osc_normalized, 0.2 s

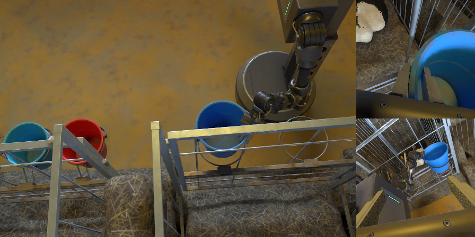R 314 -91 1335, 2 91 -41, 94 -15 -30, 110. L 380 625 922, 44 64 -63, 83 -56 0, 21. Camera 615 1138 2560, 4 -37 -93, -100 6 -7

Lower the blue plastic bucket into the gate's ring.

[0.000, 0.000, 0.000, 0.000, 0.000, 0.000, -1.00, 0.001, -0.001, -0.142, 0.000, 0.000, 0.000, 1.00]
